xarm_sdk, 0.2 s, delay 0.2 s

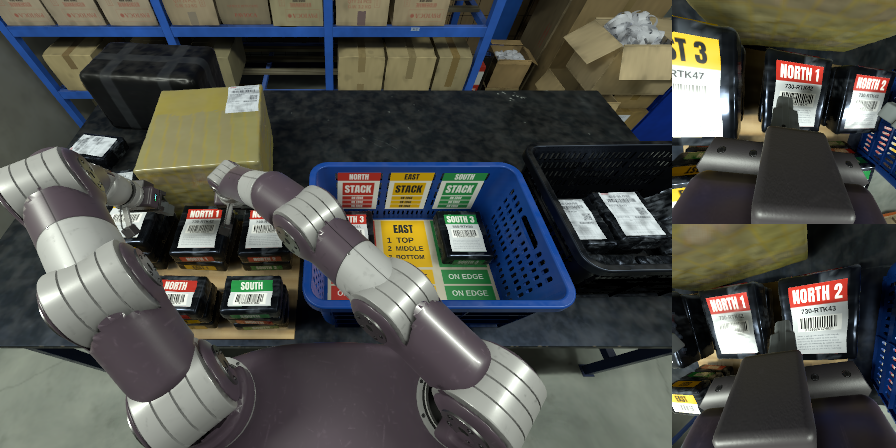R 536 262 210, 36 17 -92, 9 -99 -15, 0. L 528 459 215, 38 -17 -91, -5 -99 16, 0. Base. Head 0 55. Camera 15 1 890, 57 0 -82, 0 -100 0
right.set_servo_cartesian([536.4, 262.0, 210.3, -170.9, -21.8, 1.5])
right.set_gripper_position(0)
left.set_servo_cartesian([528.3, 459.3, 215.5, 170.0, -22.3, 0.8])
left.set_gripper_position(0)
base.move(0.0, 0.0, 0.0)
head.move(0.1, 55.2)

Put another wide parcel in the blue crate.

right.set_servo_cartesian([536.5, 262.6, 210.2, -171.0, -21.8, 1.5])
left.set_servo_cartesian([528.4, 459.9, 215.3, 170.0, -22.3, 0.8])
base.move(0.2, 102.3, -0.1)
